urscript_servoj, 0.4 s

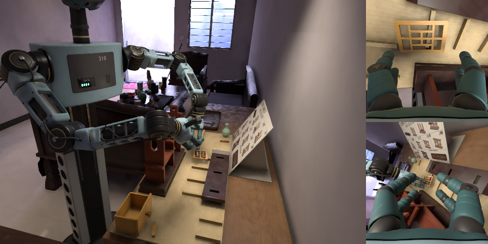R joints 41 -3 -30 72 70 -74 82, 529 133 267, 0 88 -47, 65 -36 -67, 35, tips 19 -26 131, 19 25 131, -19 25 131, -19 -25 131. L joints 54 83 -85 110 -97 54 -31, 381 354 91, 6 -18 -98, 55 -82 19, 112, tips 18 66 131, 19 -66 131, -19 -66 131, -19 66 131. Torso joints 841. Base. Camera 945 -483 628, -56 73 -39, 78 62 3
servoj([0.7117, -0.0531, -0.5173, 1.2563, 1.2140, -1.2858, 1.4298]) # right
rq_move(176) # right
set_thumb([0.019, -0.026, 0.131]) # right
set_index([0.019, 0.025, 0.131]) # right
set_middle([-0.019, 0.025, 0.131]) # right
set_ring([-0.019, -0.025, 0.131]) # right
servoj([0.9463, 1.4473, -1.4907, 1.9146, -1.6895, 0.9505, -0.5345]) # left
rq_move(0) # left
set_thumb([0.018, 0.066, 0.131]) # left
set_index([0.019, -0.066, 0.131]) # left
set_middle([-0.019, -0.066, 0.131]) # left
set_ring([-0.019, 0.066, 0.131]) # left
set_torso([0.841])
set_base([0.000, 0.000, 0.0000])

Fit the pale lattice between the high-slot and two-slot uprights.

servoj([0.6948, -0.1855, -0.4784, 1.1760, 1.2859, -1.2696, 1.6033]) # right
servoj([0.9468, 1.4462, -1.4904, 1.9152, -1.6903, 0.9513, -0.5328]) # left
set_thumb([0.018, 0.067, 0.131]) # left
set_middle([-0.019, -0.067, 0.131]) # left
set_base([0.000, 0.000, -0.0003])
